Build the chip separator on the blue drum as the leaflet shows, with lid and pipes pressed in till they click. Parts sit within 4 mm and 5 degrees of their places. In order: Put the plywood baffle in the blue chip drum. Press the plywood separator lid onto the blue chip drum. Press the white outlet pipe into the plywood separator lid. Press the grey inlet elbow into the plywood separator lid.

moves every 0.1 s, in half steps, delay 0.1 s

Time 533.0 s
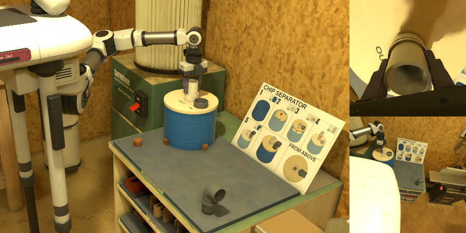C526 R528679670499600500584500555049e439632676

R500528500
hold
R500528500500500500500
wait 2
R500516500
R500506500
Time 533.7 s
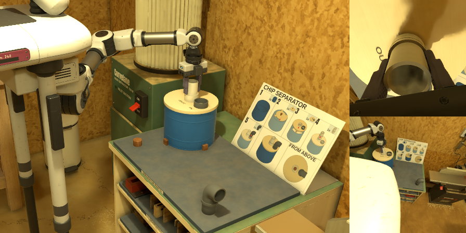C526 R528679670500600500584500555050e439633676

R500500500
R500494500
hold
hold
hold
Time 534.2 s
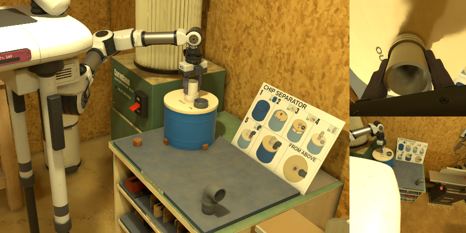C526 R528679670500600500584500555050e439632676

R500498500
hold
hold
hold
R500500500
hold
hold
hold
R500500500500500500512
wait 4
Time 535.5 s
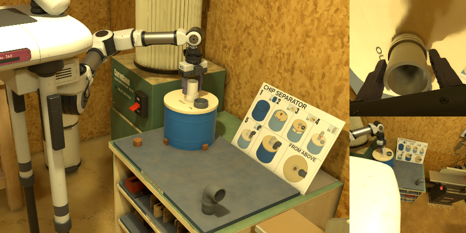C526 R528679670500600500584500555062e439632676

hold
R500496500500500500519
R500478500
R500454500
R502428496
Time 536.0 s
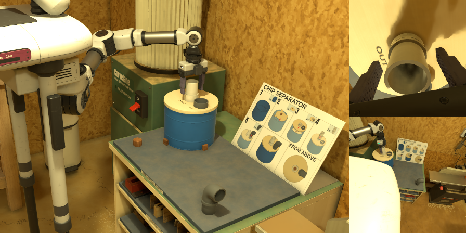C526 R528677670500600500584500555081e439632676

R502416486
R505424453
R508448423
R511478400
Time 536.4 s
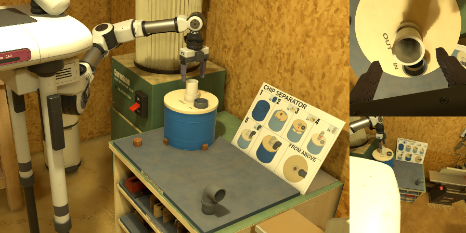C526 R528662666500600500584500555081e441624673

R513498392
R514512388
R514518390
R512524390
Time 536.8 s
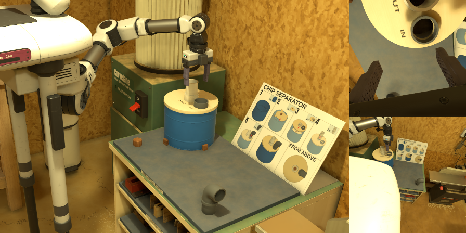C526 R531660645500600501584500555081e447620670

R512526390
R512526390
R513528392
R513530392
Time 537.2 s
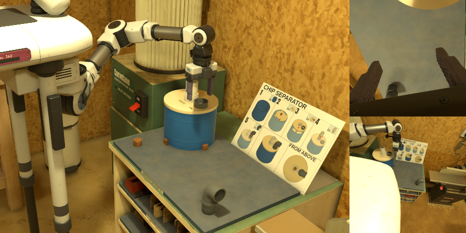C526 R533665623499600501584500555081e456620666

R513530392
R513530392e567520467
R513530392498500500500e573536466
R513530392e572530458
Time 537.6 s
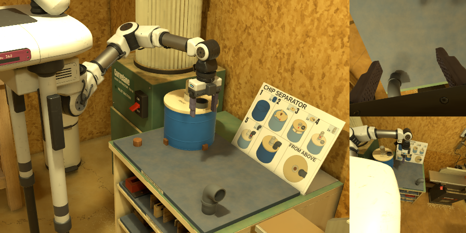C526 R536671601500600501584500555081e469620659

R513530394
R511530392
R511530392
R513530392
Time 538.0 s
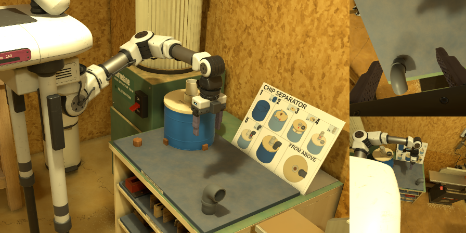C526 R539678579499600501584500555081e483624649

R513530392
R513532392
R511538400
R510554421
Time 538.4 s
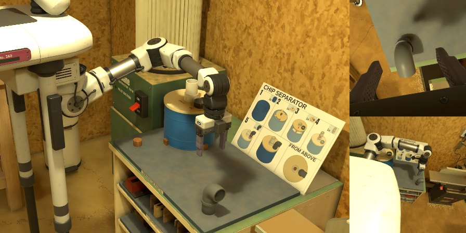C526 R541684557499600501584500555081e495626634

R506568445
R503562474
R501544492
R500522500
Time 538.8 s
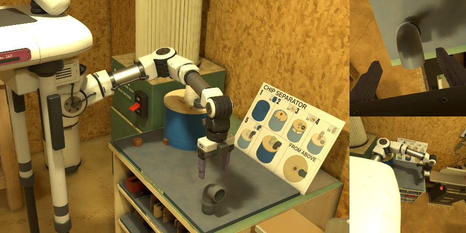C526 R543696545499600501584500555081e502632624

hold
hold
hold
R498512504
R499528506
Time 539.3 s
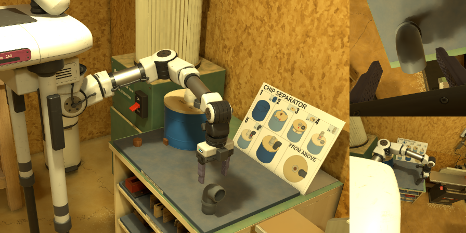C526 R543699545500600500584500555081e502633625

R499552508
R499566508
R498574504
R498570502500500498489
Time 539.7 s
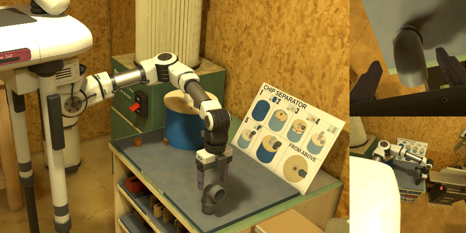C526 R542710547499600500584500555081e503639626

R500556500
R500538500
R500520500
hold
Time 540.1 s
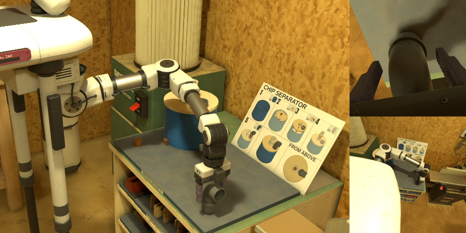C526 R542719547500600500584500555079e504643626

R500500500
R500500500500500500460
R500500500500500500460
R500502500500500500460
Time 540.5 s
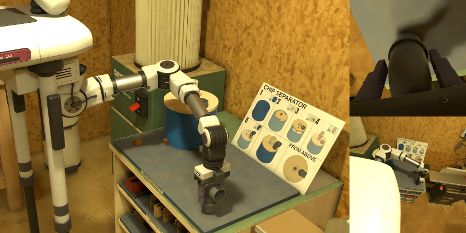C526 R542720547500600500584500555055e504643626

R500502500500500500490
R500502500500500500490
R500502500500500500490
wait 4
R500482500
R500460500
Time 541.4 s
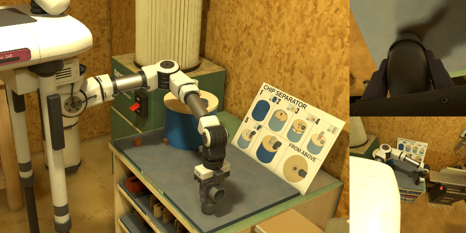C526 R542720547500600500584500555049e504644626

R502426500
R501406506
R499400530
R496410561
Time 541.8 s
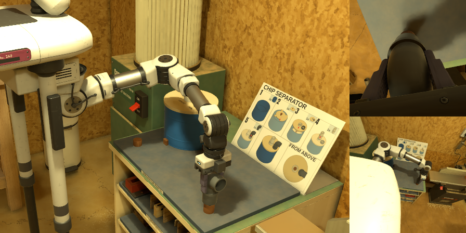C526 R543708547500600500584500555049e502637627

R497426587
R497442601
R495450607
R495452607
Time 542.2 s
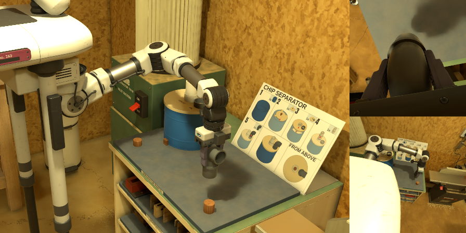C526 R542692563501600500584500555049e493629638

R496452609
R496452609
R496452609
R497452607
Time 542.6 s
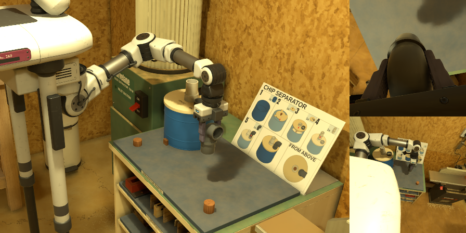C526 R541682585500600500584500555049e481625652

R495452607
R496452609
R496452609
R496454609
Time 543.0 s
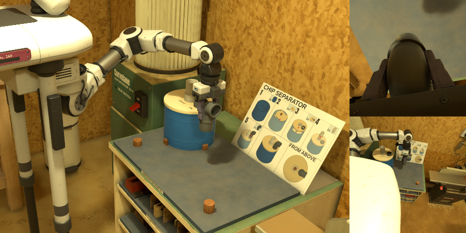C526 R540672606500600500584500555049e468623661

R496458611
R496462613
R496468613
R496476613
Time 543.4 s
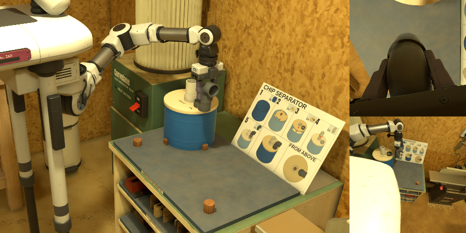C526 R539664629500600500584500555049e458622666

R496492609
R494508599
R497524569
R500532534
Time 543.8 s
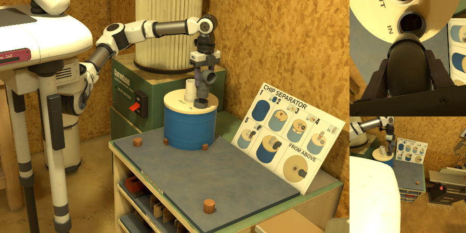C526 R538661651500600499584500555049e452624669

R501524510
hold
hold
hold
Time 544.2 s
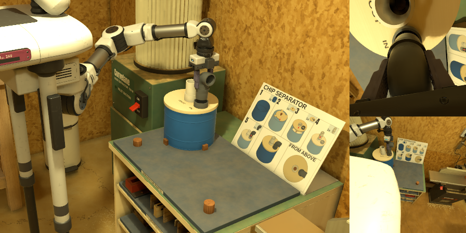C526 R538666655500600500584500555049e451626671

R500500498
R500504500
R500510500
R500516500498502500500
R500518500
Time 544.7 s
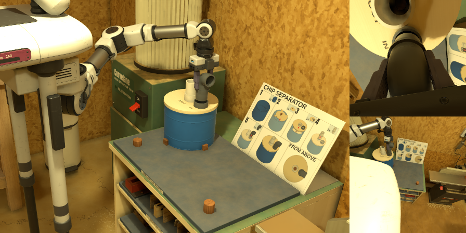C526 R538667655500600500584500555049e451627671

R500518500
R500512500
hold
hold
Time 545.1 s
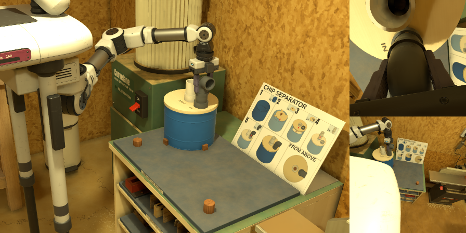C526 R538671655500600499584501554049e451628672

hold
R500514500
R500528500
R500538500
R500536500
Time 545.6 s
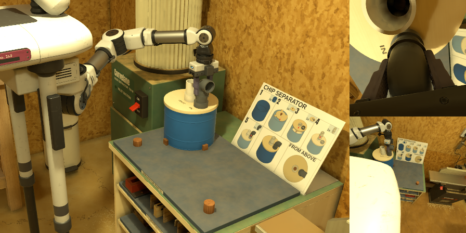C526 R538674655500600499584501554049e450630672

R498538500
R500536500
R500526500
R500526500
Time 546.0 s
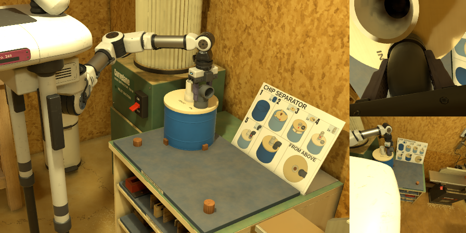C526 R537679655500600499584500554049e450633673

R500528500
hold
hold
hold
R500514500
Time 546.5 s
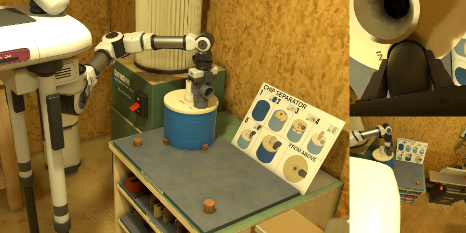C526 R537680655501600500584500554049e450633673

R500506500
R500500500
R500494500
hold
